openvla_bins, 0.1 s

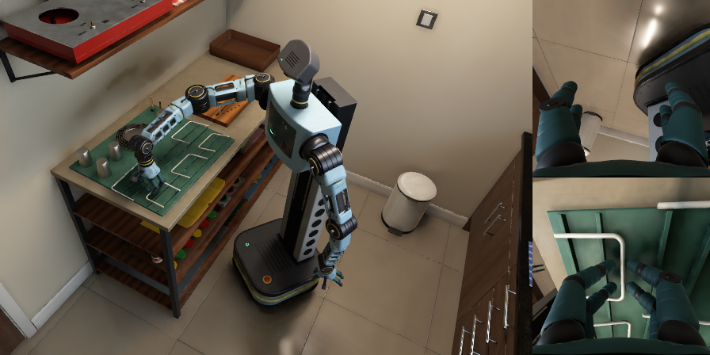R -465 41 1645, 3 74 67, -88 -30 37, 13, tips 19 -14 131, 19 15 131, -19 15 131, -19 -14 131. L 296 485 1918, 16 53 83, -95 -13 27, 112, tips 19 66 131, 19 -66 131, -19 -66 131, -19 66 131. Base. Camera 2128, 10 -69 -72

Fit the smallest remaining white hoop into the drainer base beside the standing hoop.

128 128 129 128 128 128 31 128 128 128 128 128 128 128 128 128 128 128 128 128 128 128 128 128 128 255 128 128 128 128 128 128 128 128 128 128 128 128 128 128 128
